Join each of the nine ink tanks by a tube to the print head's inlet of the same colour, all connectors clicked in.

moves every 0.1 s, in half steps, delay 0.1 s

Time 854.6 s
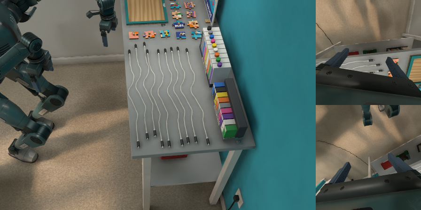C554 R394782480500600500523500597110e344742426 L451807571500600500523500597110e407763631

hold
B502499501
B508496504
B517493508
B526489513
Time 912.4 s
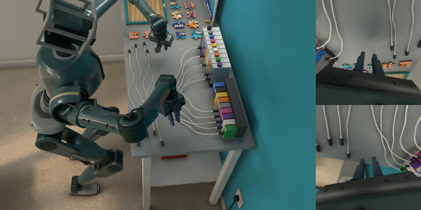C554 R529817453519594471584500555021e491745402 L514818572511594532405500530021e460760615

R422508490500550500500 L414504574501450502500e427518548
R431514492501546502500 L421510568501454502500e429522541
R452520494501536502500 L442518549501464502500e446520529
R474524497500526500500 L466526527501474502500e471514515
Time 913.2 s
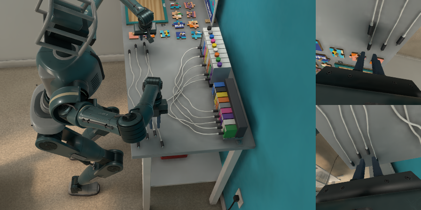C554 R511823451505594466599500514021e491745402 L494824589495594534401500486021e444766625

hold
hold
hold
R498520501 L498520501500502500500
R496540499502498501500 L498540501500504500500
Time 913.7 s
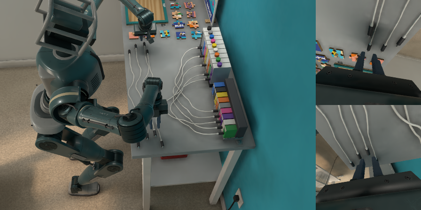C554 R511825451505594466599500514021e492746402 L494826589496594534401500487021e444766625

R496546499 L498546501
R498542501500498500500 L498542501501502502500
R498534501 L498534501
R500522500 L500522500
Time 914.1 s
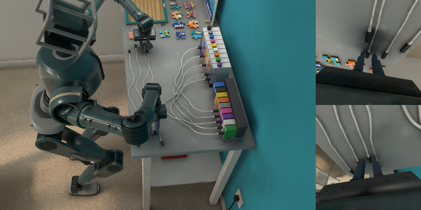C554 R510834451505594466599500515021e494750403 L493835589495594534401499488021e445769625

R500510500 L500510500
hold
hold
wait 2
R500504500501500502479 L500506500500500500479
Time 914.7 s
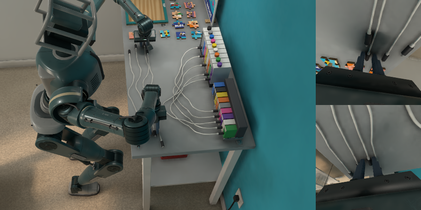C554 R510835451506594466599500515021e495751404 L493835589496594534401500488021e446770625

hold
hold
hold
hold
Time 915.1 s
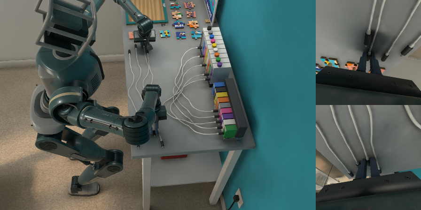C554 R510835451505594466599500515012e495751404 L493835589496594534401500488011e446770625

hold
R502494501500498500500 L506494498499502498500
R507478504500494500500 L511472495499508498500
R519456509500482500500e490474501 L524448482500522500500e514474491
R532442517500464500500e489468504 L541434464500538500500e530464482
R550444527500452500500e495474510 L562442450500548500500e548466471
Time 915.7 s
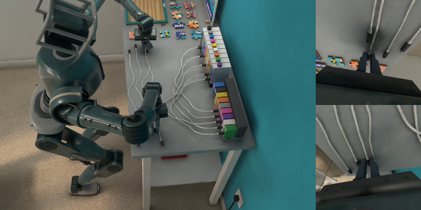C554 R513828453509594467597500526012e493747404 L497828586500594534400500500011e449765623

R565456534500448500500 L577466437500552500500e564474462
R576474542500446500500 L585484430500554500500e569480454
R579490545500444500500 L588496427500556500500
R579498547500444500500 L588500425499554498500
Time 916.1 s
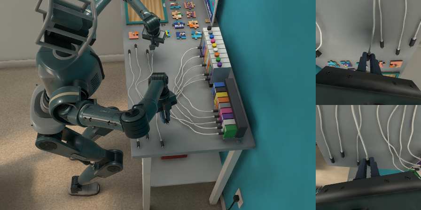C554 R527820461520594473579500561012e495746409 L514821572513594532408499539011e463761613

R579500547499444498500 L586500426499554498500
R579502547501444498500 L588500425499556498500
R579500547502446499500 L588500425500554500500e550498445
R579502545500446500500 L586500426500554500500
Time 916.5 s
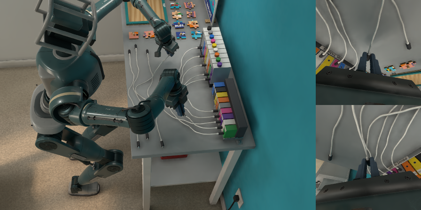C554 R545820471530594484548500588012e499750415 L533821556525594524432499573011e476761601

R579504545500444500500 L586502426499554498500
R579510541502446499500 L588508433499554498500
R578520535501446498500 L592516447499554498500
R568524525499454498500 L584522466499546498500
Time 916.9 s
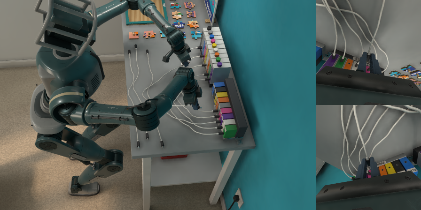C554 R562821480533594497509500600012e504757421 L552822540532594512466499594011e485764588

R554518513500466500500 L566522490499534498500e518518469
R536510508500480500500 L547516504499520498500
R522506504 L531508507500508500500
R513502502 L518504503
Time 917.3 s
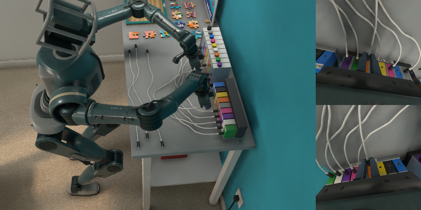C554 R573825483533594504487500599012e506762425 L565826538534594504488500599011e488768582

R506500500
hold
L501500502
hold
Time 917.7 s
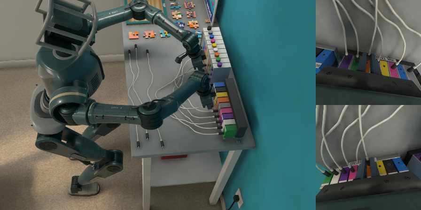C554 R574825483533594504487500599012e506762426 L566826538534594504488500599011e489768582

hold
hold
R506498500 L504500501
R511498501 L511500503
R511500503 L513500502
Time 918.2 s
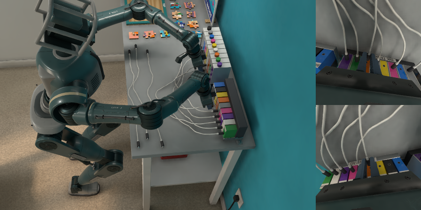C554 R575824483533594504487500599012e506762427 L567826538534594504488500599011e489768581

R513500502 L511500501
R515500502501500498500 L513498502499500498500
R517500501501500496500 L518498505501500496500
R523498501500500494500 L523498506502500493500
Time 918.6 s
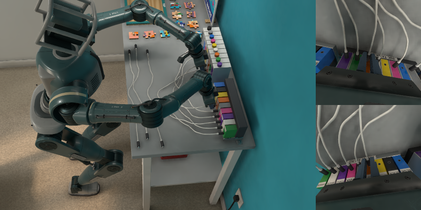C554 R577825483533594504487500599012e506763429 L569826538534594504488500599011e490769579

R529498499501500491500 L528498508501500491500
R534496500503500489500 L532496509501500489500
R538496501503500489500 L533496511501500489500
R542496500502502487500 L535496510
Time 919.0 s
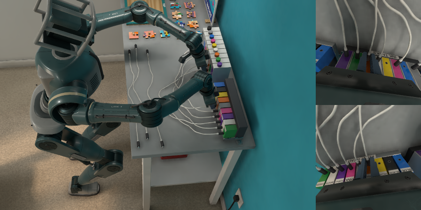C554 R578825483534594504487500599012e507764430 L571826539535594504489500599011e490770578

R538496501 L537496512500498487500
hold
R535496500 L535496512
R525496499502500493500 L526498509500498492500
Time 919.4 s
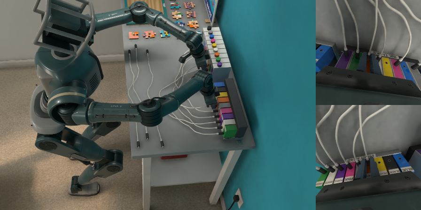C554 R579825483535594504487501599012e507764431 L571826539535594504488500599011e490770578

R513498500501500498500e497488497 L514498504499498496500
R504498499502500499500 L503500503500500500500
R496500499500500500500 L496500501501500502500
R496500499 L496500501
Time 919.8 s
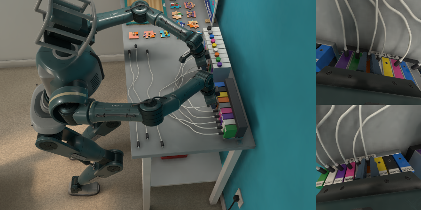C554 R579825483533594504487500599012e507763430 L571826539534594504488500599011e490769579

R496500499
R496500499501500502500
hold
hold
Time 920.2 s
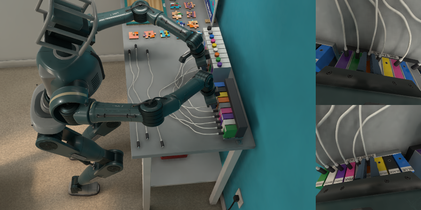C554 R579825483534594505487500599012e507763429 L571826539534594504488500599011e490769579

R496500499499500502510 L498500501501500502510
R498500499
L500500500
R500496500 L500498500
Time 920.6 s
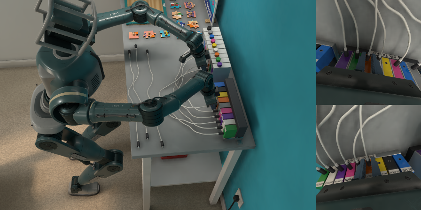C554 R578825483533594504487500599022e507763430 L571826539534594504488500599021e490769578

R489482499 L489482499500498500500
R477466494500504500500 L473464502500492500500
R461460483500520500500 L453458510500478500500
R451466469500538500500 L440466523498462501500e475462541
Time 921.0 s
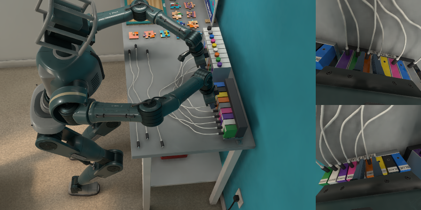C554 R575820482533594503490500600022e505758426 L567821539533594506484500599021e488766583

R445478458500546500500 L431480534498454501500
R441492449500548500500 L424492540500450500500
R437500446500550500500 L423500542501450502500
R437502444500552500500 L420502545501448502500
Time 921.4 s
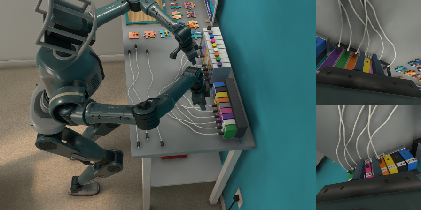C554 R562816473533594492524500597022e501752416 L551817547530594517451500587021e482760593

R437502446500550500500e479478465 L420502545500448500500
R437502446498550501500e477478467 L422502545500450500500
R436500447498550501500e477482465 L422502545499450502500
R435502445500550500500e476488463 L419502544499448502500
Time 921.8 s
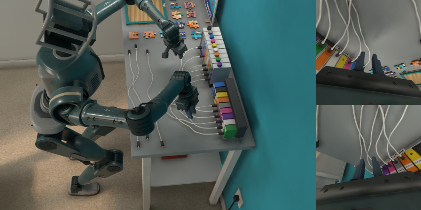C554 R548816461528594480559500581022e496747408 L534817556522594527422500563021e475759602

R436502447501550502500 L419504544501448502500e465492536
R434502447501552502500 L419502544501448502500
R436502447500550500500 L421502541500448500500
R436504448498550501500 L421504541500450500500
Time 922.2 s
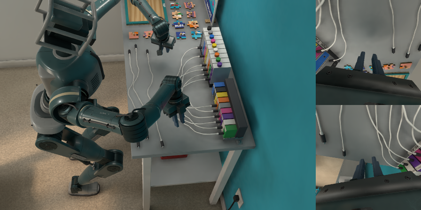C554 R534817449519594471584500554022e490746400 L517818566510594533404500529021e466759610

R439506450498548501500 L422506540501452502500
R442512455500546500500 L430510536501454502500
R459518469500536500500 L449518526500464500500
R478524484500524500500 L471524513500474500500
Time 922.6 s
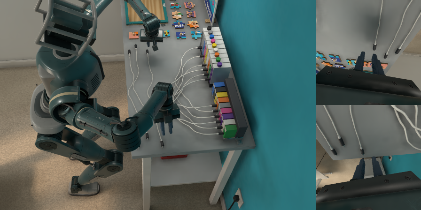C554 R521819439508594467598499521022e485747392 L501820574498594534400501494021e458761617

R492524494498514501500 L489524505501486502500e499506502
R498518499 L496520501501494502500e502500499
L500510500
R500502500
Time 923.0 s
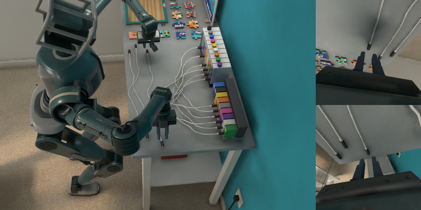C554 R519823438505594465599500512022e486749393 L498824576495594534401500484021e458762618

hold
hold
hold
R498520501502492501500 L498520501
R496540499502486501500e505532488 L498540501498502501500
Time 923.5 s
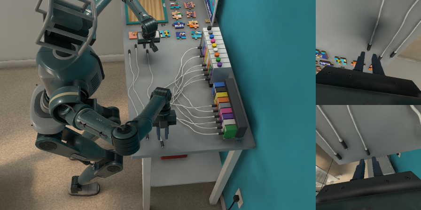C554 R519825438505594466599500515022e486750392 L498826576495594534401500484021e458763618

R496546499502488501500e508538491 L498548501
R498542501e508524498 L499542498
R500532500500498500500 L499532498
R500522500 L500520500
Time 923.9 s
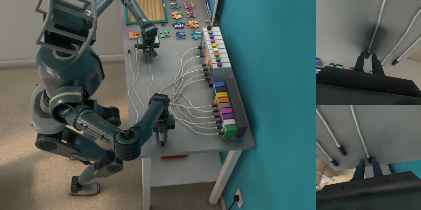C554 R519834438506594467598500520022e488756391 L498835575494594534401499485021e459766618

R500510500 L500510500499500498500
hold
hold
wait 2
R500504500500500500479 L500504500500500500479
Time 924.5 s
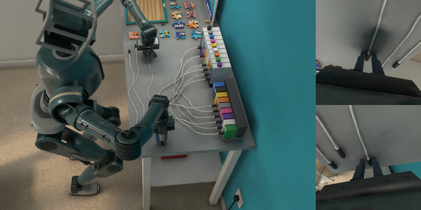C554 R519835438507594467598500520022e488756392 L498835575495594534401500485021e459767618

hold
hold
hold
hold
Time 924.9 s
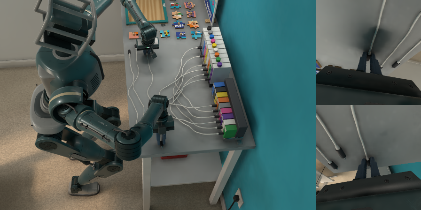C554 R519835438507594467598500521012e488756392 L497836575495594534401500485011e459767618

hold
R502494501500498500500 L506496500500502500500
R508476506500494500500 L512480498500506500500
R515456516500482500500 L519460494500518500500
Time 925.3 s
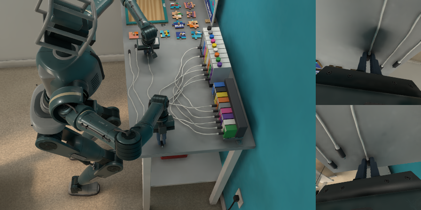C554 R520831439508594467597500524012e488755392 L499833575496594534401500489011e459766617

R523444526500470500500 L528446489499534498500
R535446538500460500500 L543448483500544500500
R545456551500456500500 L558456478500548500500e521472479
R552472561500454500500 L569470473500550500500
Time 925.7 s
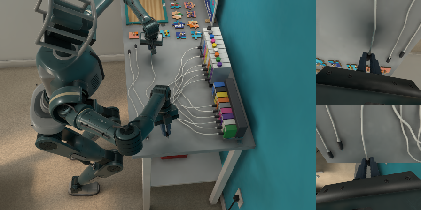C554 R526821446516594470587500549012e490750396 L508823572506594533402500517011e462761615

R553488565500452500500 L573484471500550500500
R556498567500452500500 L574496469502550499500
R557500568502454499500e527502548 L574500469501550498500
R557500568502454499500e523498549 L574500469499550498500
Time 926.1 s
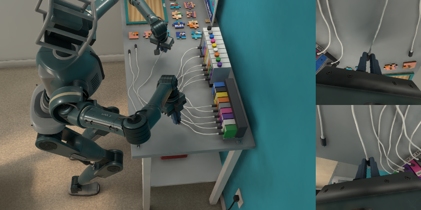C554 R539820461525594478565501576012e496750407 L524821565518594529415500553011e469760608

R555500569502454499500e523506547 L574498469500550500500
R554502567500454500500 L574500469500550500500
R555502569499452498500 L576500468499552498500
R557502568501452498500 L575502471499550498500
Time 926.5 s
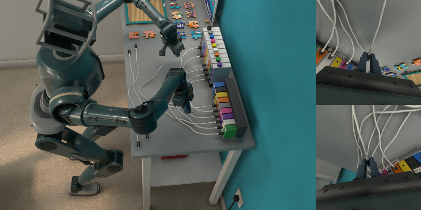C554 R551820476531594488535501594012e501752417 L540821558527594520441500580011e475762602

R558502566502452499500 L575506473500550500500e525508472
R561510555500454500500 L573512478500550500500e525512472
R563520541499456498500 L569520487499548498500e520520477
R557522529500464500500 L560522496499540498500
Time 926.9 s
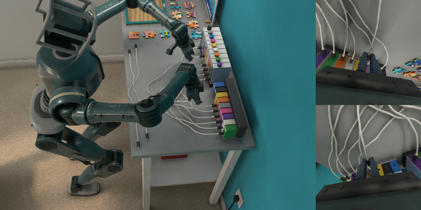C554 R564822488533594499501500600012e505758427 L556824553532594509474500596011e480765596

R546518515500474500500 L544516501502528499500
R533510505501484498500 L530508503502516499500
R523504501 L520504502
R515502502500500500500 L513500502
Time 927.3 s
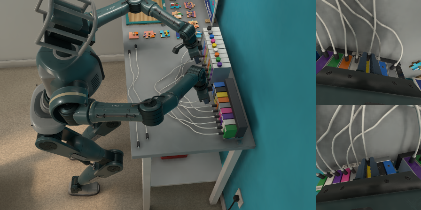C554 R572825490534594504487500599012e507763430 L564826553533594504488500599011e483768593

hold
hold
hold
hold
hold
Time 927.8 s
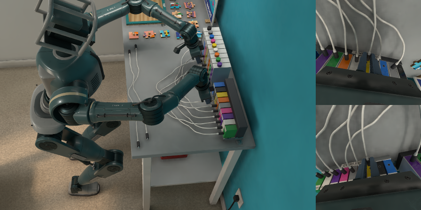C554 R573825490533594504488500599012e507763431 L565826554533594504487500599011e483768592

R506498500 L504500499
R513496500 L510498499
R513498500 L513500500
R513500500 L511500501
R515500502499500498500 L513500502499500498500
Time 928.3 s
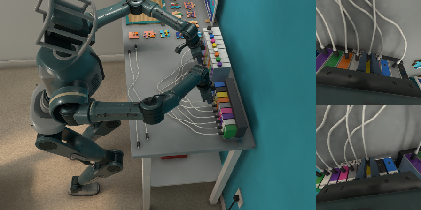C554 R575824490533594504488500599012e507764433 L567826554533594504487500599011e484768591

R517500501501500496500 L518498503501500496500
R525500501500500494500 L525498505500500494500
R532498501501500491500 L531498507501500491500
R535496500503500489500 L534496508501500489500
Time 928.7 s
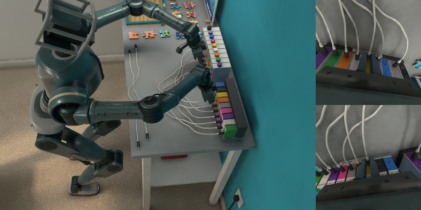C554 R576825491533594504487501599012e507765435 L568826554533594504488500599011e485769589

R540496500502500487500 L538496509502500487500
R542494500502500487500 L541494510502500485500
R542494500 L543494510
hold
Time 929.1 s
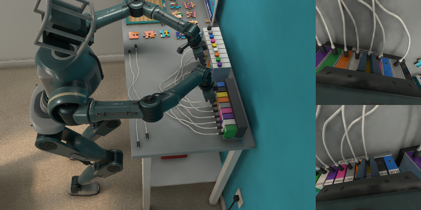C554 R578825491534594504487500599012e507766436 L569826554534594505488499599011e486770588

R535494500 L534494508
R525496499501502491500 L525496505499498490500
R512496498501502496500 L513496502499498496500
R504498499500500500500 L502498501499500498500e497490505
